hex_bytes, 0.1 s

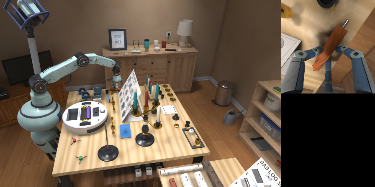R -214 1051 1764, 0 100 -1, -7 1 100, 43, tips 0 -27 148, 26 16 147, -26 16 147. Base. Camera 1080, 1 53 85, 100 -2 0

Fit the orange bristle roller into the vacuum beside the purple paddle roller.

8007FE808800800800D2580084E7D67E27BF7EA8247BA7E7800800800
